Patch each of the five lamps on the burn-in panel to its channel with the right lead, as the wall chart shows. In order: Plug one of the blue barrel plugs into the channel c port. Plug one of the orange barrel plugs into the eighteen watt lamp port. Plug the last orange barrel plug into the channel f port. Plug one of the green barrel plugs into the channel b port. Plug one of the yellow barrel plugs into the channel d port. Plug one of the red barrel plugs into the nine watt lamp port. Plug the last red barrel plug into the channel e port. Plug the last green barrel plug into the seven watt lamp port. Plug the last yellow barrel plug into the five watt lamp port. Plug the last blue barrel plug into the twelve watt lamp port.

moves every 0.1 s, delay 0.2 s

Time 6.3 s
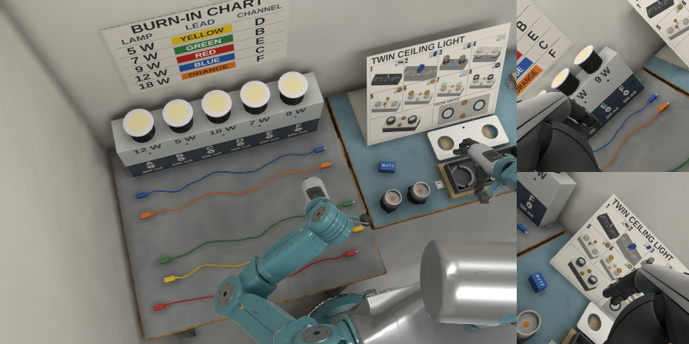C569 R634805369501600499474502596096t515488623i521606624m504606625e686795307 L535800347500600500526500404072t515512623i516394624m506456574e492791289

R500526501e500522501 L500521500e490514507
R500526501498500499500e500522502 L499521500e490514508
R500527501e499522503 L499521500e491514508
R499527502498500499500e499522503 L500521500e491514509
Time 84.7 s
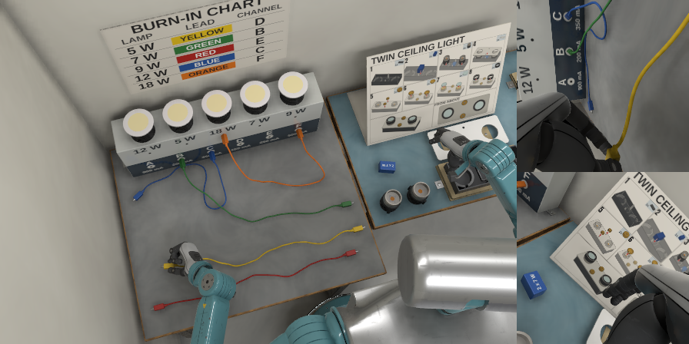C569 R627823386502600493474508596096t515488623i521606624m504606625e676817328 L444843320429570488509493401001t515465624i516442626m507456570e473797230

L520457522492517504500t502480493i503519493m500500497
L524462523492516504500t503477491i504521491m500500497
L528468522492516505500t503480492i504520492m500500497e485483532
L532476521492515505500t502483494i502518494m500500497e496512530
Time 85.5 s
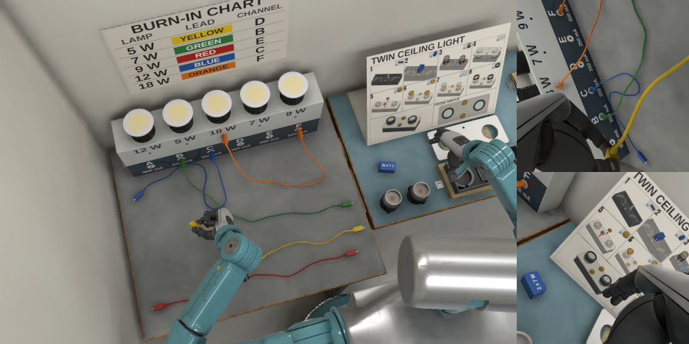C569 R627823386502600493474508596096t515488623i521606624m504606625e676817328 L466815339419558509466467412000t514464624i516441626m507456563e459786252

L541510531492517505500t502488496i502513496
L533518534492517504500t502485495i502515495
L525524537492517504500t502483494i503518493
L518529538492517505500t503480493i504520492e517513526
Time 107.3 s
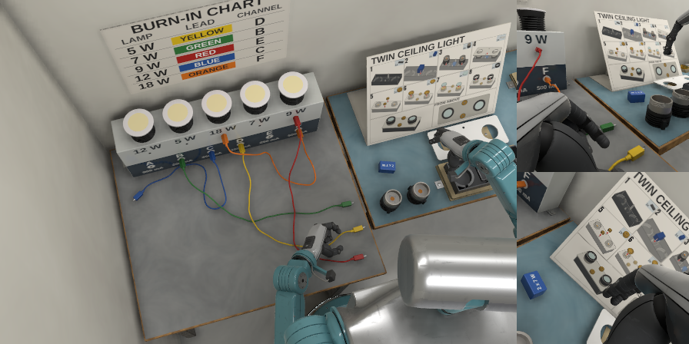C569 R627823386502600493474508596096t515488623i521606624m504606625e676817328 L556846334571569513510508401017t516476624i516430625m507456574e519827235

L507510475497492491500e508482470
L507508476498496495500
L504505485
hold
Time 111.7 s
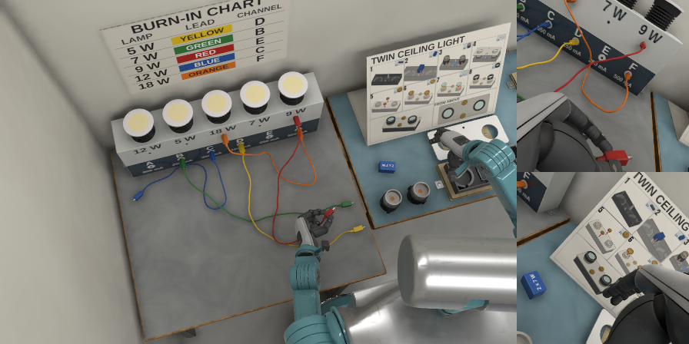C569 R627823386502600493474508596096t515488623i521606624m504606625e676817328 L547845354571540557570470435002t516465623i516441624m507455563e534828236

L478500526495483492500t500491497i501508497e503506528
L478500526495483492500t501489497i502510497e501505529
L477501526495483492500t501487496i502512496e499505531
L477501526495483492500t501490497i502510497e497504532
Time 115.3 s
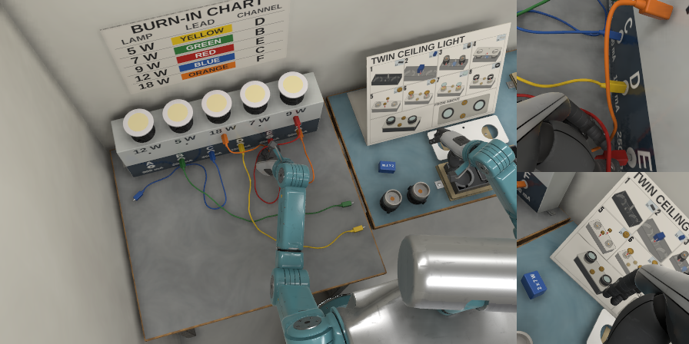C569 R627823386502600493474508596096t515488623i521606624m504606625e676817328 L511849408515544588567430524000t514463623i517441625m507455563e521822300

L501497506
L500497508
L500498509
L501497509
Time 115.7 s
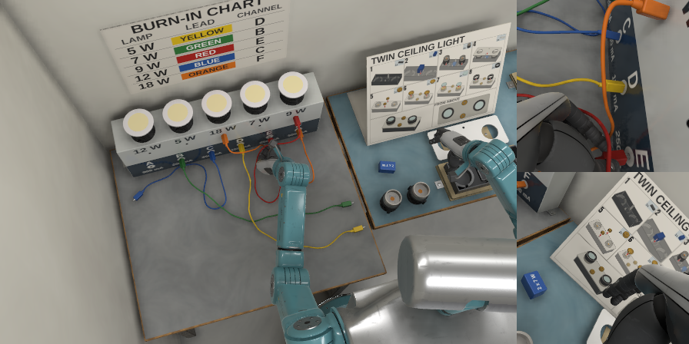C569 R627823386502600493474508596096t515488623i521606624m504606625e676817328 L512849408515545588567430524000t514463623i516441625m507455563e521822301

L501497509
L500498508
L499498508
L498499508
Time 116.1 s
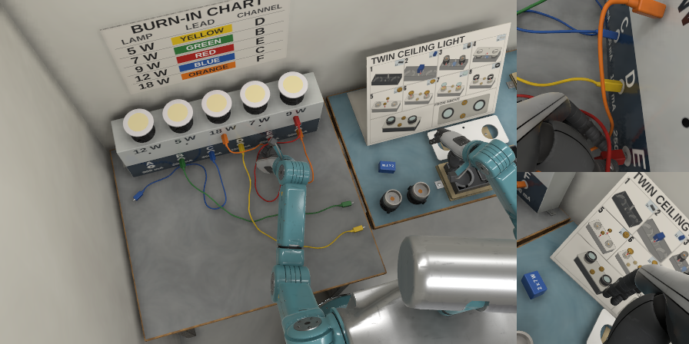C569 R627823386502600493474507596096t515488623i521606624m504606625e676817328 L512848409515545588567430525000t513462623i516440625m507455563e521821302

L499500507
L500501503
L501500501
hold
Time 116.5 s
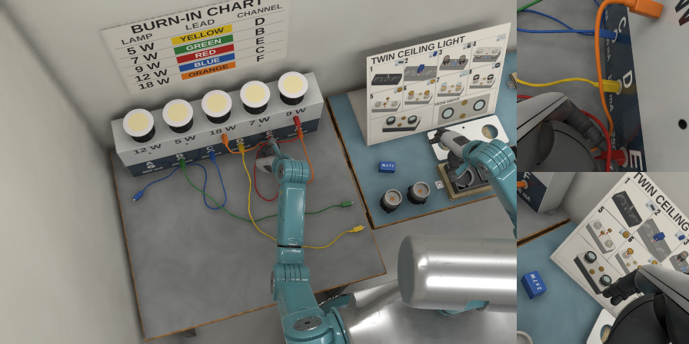C569 R627823386502600493474507596096t515488623i521606624m504606625e676817328 L511848410515545588567430524000t513463623i516440625m507455563e521821303

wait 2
L500500502t504480492i504522491m500500501
Lt503493497i502510496m500499503
Lt502508501i500495500m499501508
L500499500t502513501i500490500m499501509
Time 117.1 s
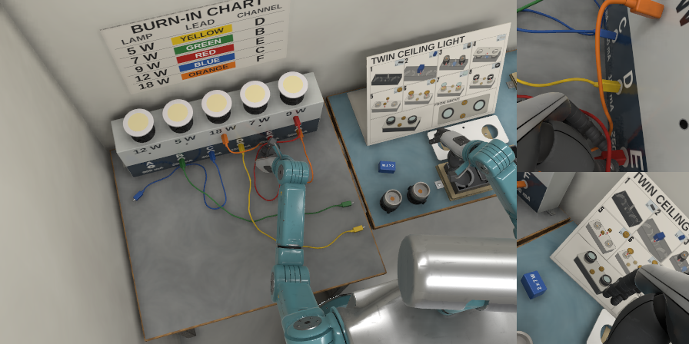C569 R627823386502600493474508596096t515488623i521606624m504606625e676817328 L511848410515544588567430524000t513463623i516440625m507455563e521821302

L499494490t502514501i499489500
L498489477501502501500t500509501m500501504
L498488473502508504500t500503500i499497500m500500502
L499489476504514507500i500500501m500500502e477511469
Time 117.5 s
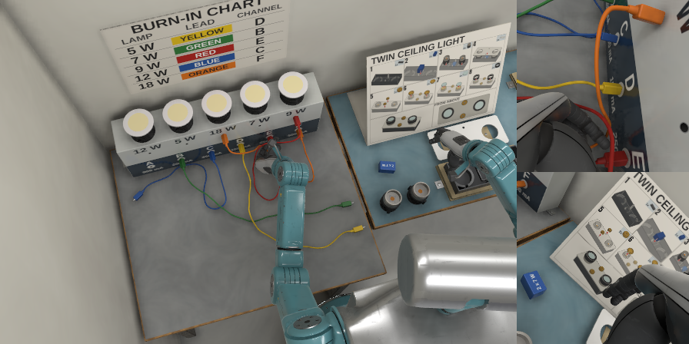C569 R627823386502600493474508596096t515488623i521606624m504606625e676817328 L511847407515544589567430523017t515475624i515431625m506456572e521822301

L502491478505517508500t500499500e469507468
L504492478505518508500e471504468
L508494479505518508500e477502470
L512496480505517508500e480501472
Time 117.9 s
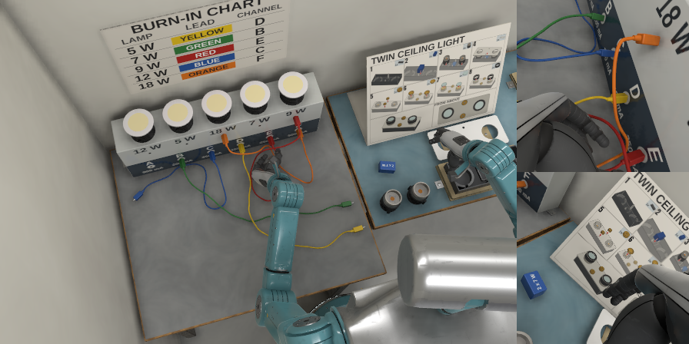C569 R627823386502600493474508596096t515488623i521606624m504606625e676817328 L511842396529541587577436505019t515477624i515429626m506457574e512827288

L514498481505517508500
L515499482505517508500
L516500484505517507500
L517501485505517507500
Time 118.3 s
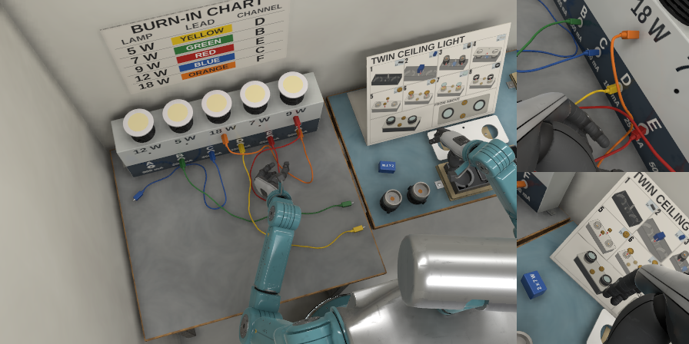C569 R627823386502600493474508596096t515488623i521606624m504606625e676817328 L517840387545539580582447480018t515476624i515429626m506456574e503827276

L517501485505517508500
L517501485505517508500
L518501485505517508500
L518502485505517508500e479489490
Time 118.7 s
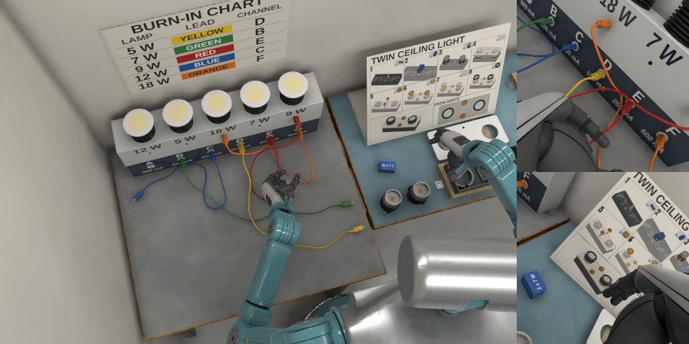C569 R627823386502600493474508596096t515488623i521606624m504606625e676817328 L525841380559540570580458456018t515476624i515429626m506456574e496825268

L518501485505517508500
L518501486505517508500
L518501486505518508500
L518501485505518508500
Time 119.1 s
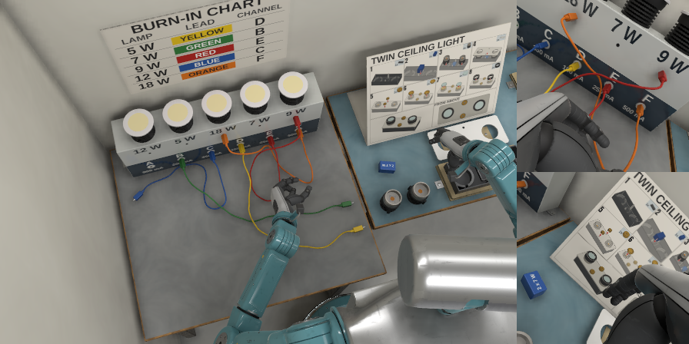C569 R627823386502600493474508596096t515488623i521606624m504606625e676817328 L533841373570543557570472435018t515476624i515429626m506456574e488821264

L518501485505517508500
L519502486504517508500
L519503487504517508500
L519505489505517508500
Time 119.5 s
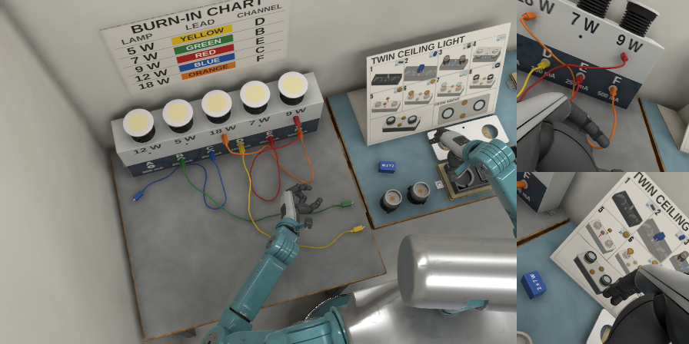C569 R627823386502600493474508596096t515488623i521606624m504606625e676817328 L541842366577548541554485417018t515476624i515429626m506456574e481817263

L520508492505517508500
L519512495504516507500
L517517499503511505500
L514519502502506502500
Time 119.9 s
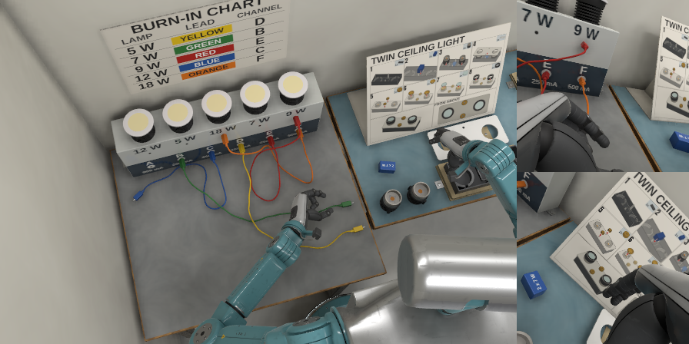C569 R627823386502600493474508596096t515488623i521606624m504606625e676817328 L550845361579555526533497406018t515476624i515429626m506456574e476812267

L509512502
hold
hold
hold
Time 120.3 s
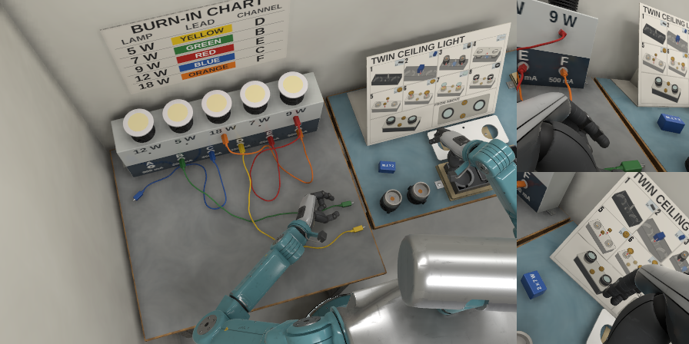C569 R627823386502600493474508596096t515488623i521606624m504606625e676817328 L555851361580557521525500403018t515476624i515429626m506456574e478813271

hold
L509505505500502500500
L517511509500503500500
L519514509500503500500
L515514507500503500500
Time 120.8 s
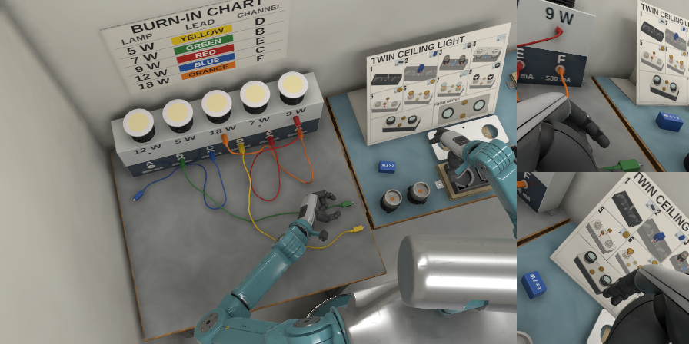C569 R627823386502600493474508596096t515488623i521606624m504606625e676817328 L557853362580557519523500403018t515476624i515429626m506456574e479814272

L510513504
L506511503
L503506501
L501503500
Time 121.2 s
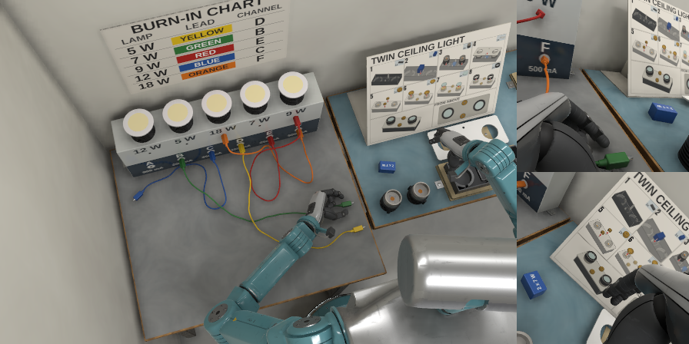C569 R627823386502600493474508596096t515488623i521606624m504606625e676817328 L563858365581557516520500402018t515476624i515429626m506456574e484817277

hold
L500503499499500501500t498500500i499500499
hold
Li499501499
Lt498498500i499502500
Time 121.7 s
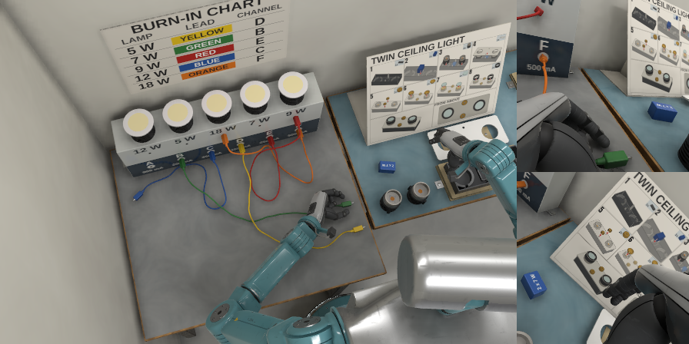C569 R627823386502600493474508596096t515488623i521606624m504606625e676817328 L563859365581557517520500402018t516476624i516430626m506456574e485818278

L500503500t499495500i500503500
L500504500
Lt499495500i500504500
Lt498495500
Lt498495500i499504500
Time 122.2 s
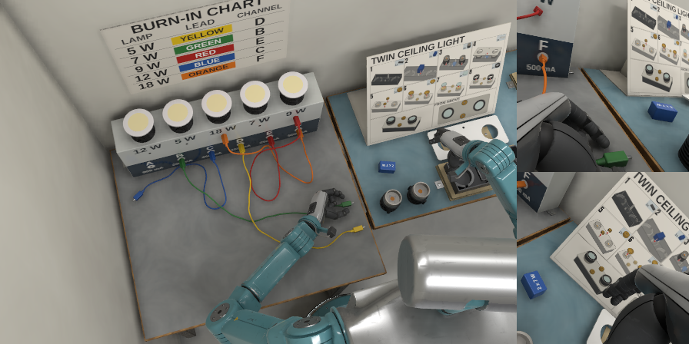C569 R627823386502600493474508596096t515488623i521606624m504606625e676817328 L563859365580557517520500402015t517474625i516431625m506456574e485818278

Lt498495500i499505500
Lt498494500
Lt499494500i500506500
Lt498493499i500507499
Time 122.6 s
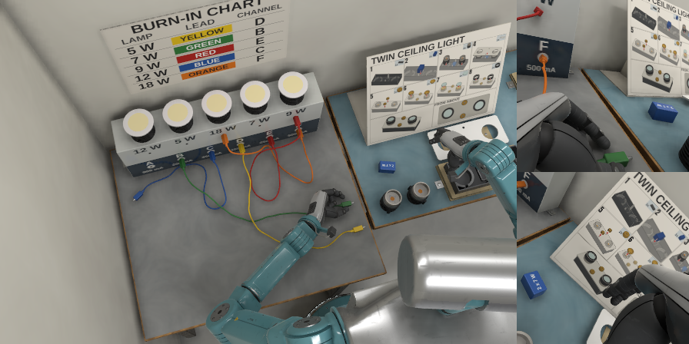C569 R627823386502600493474508596096t515488623i521606624m504606625e676817328 L563859366580557517520501402010t517469625i515432626m506456574e485818278

Lt498493499i500508499
Lt498494499i500508499
L500502498t499496498i500506498
L499494498499498500500t500487495i502515495m500500497e497498499
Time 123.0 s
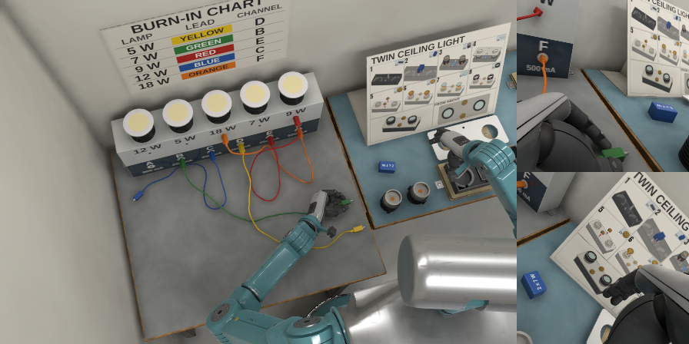C569 R627823386502600493474508596096t515488623i521606624m504606625e676817328 L563859366580557517520501402002t517463625i516436626m506456574e485818278

L498484499498496498500t502478490i504524490e497498496
L495476501497492495500t502477490m500500497e501503489
L491477503496487494500t501485495i502514495m500500497e507508483
L485482505496484493500t501488496i502513496m500500497
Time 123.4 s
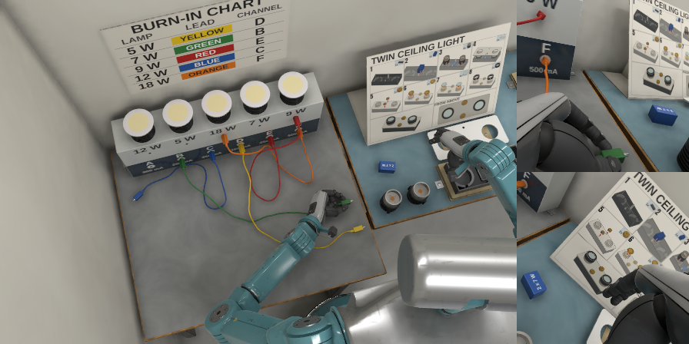C569 R627823386502600493474508596096t515488623i521606624m504606625e676817328 L563856365581556518523499403000t516462624i515439625m506456572e484817277

L481485507496483492500t501486495i502515495m500500497
L478488508495484492500t501487496i502513496m500500497
L478490508495484492500t501489496i502511496m500500497
L478491508496484492500m500500497
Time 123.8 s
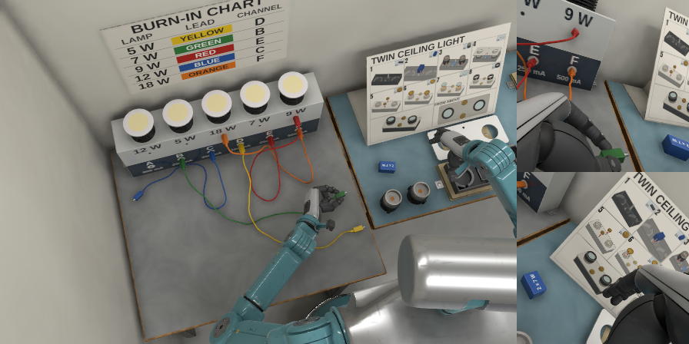C569 R627823386502600493474508596096t515488623i521606624m504606625e676817328 L557847368581550532542490410000t516462624i515438625m506456569e488821270

L478491508496484492500t501486495i502514495m500500497
L477491509496483492500t501489496i502512497m500500497
L478491509495483492500e512507498
L479491508495484493500t501488496i502513496m500499498
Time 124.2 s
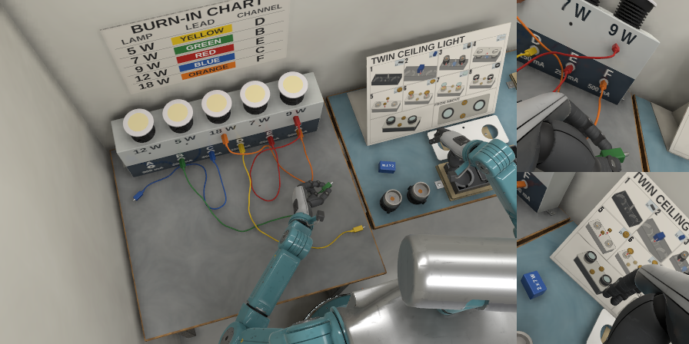C569 R627823386502600493474508596096t515488623i521606624m504606625e676817328 L547843372577543547560477423000t516462624i515438625m506456566e492824266

L478491509496484493500t501489496i501512496
L478491508496484492500
L478491508495484492500
L479490509495484492500
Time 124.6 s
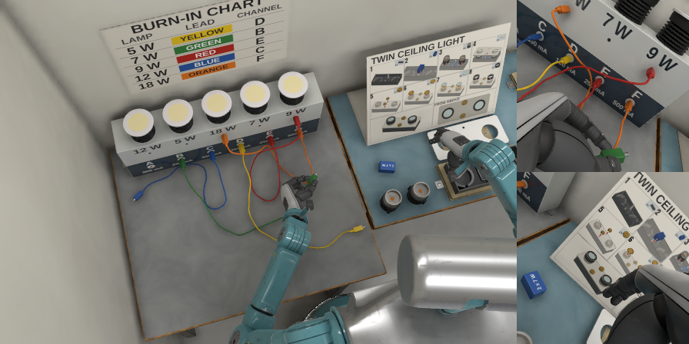C569 R627823386502600493474508596096t515488623i521606624m504606625e676817328 L537838376568539562573465442000t516462624i515438626m506455563e497826265

L479490509496483493500t502487496i502513496
L478490509496483493500t502489496i502511496e513503514
L479490509495484492500e510501517
L479490509495484492500
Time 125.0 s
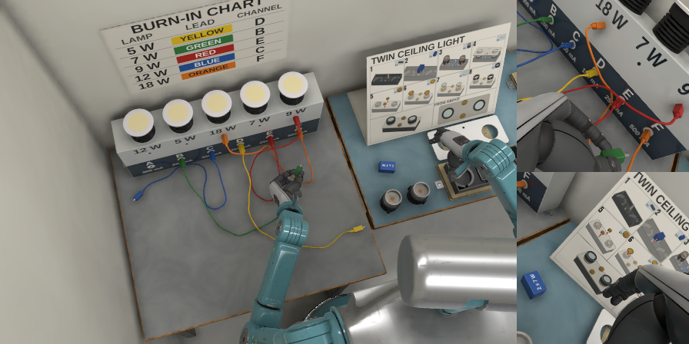C569 R627823386502600493474508596096t515488623i521606624m504606625e676817328 L528834381556536575580453463001t516462624i515438625m506455563e504829268

L479491510495484493500t501487496i502513496
L479491510495484493500t501489497i502511497e504497523
L479491511495484492500e495493525
L481492514496484492500t501489496i502512496e493491528
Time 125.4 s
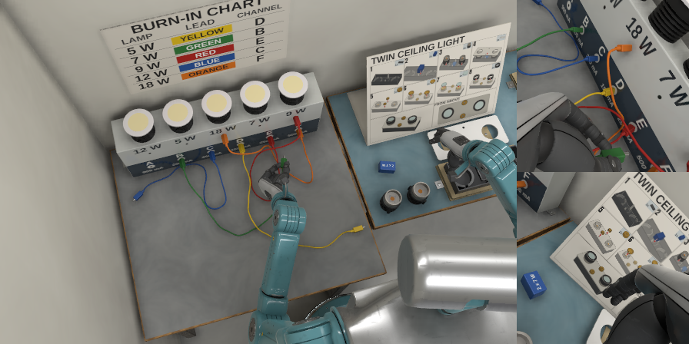C569 R627823386502600493474508596096t515488623i521606624m504606625e676817328 L518830385541536584580441486000t516462624i516438625m506455563e509829276

L484493518496484493500e496489531
L487495521496486494500e501489532
L489497523497489495500e506489530
L491498522498493497500e505490524
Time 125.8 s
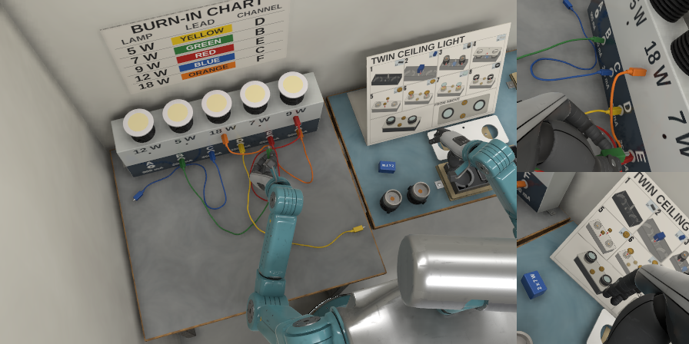C569 R627823386502600493474508596096t515488623i521606624m504606625e676817328 L509827391525538589573432509000t516462624i516438625m506455563e507826288

L494499518
L497500510
hold
hold
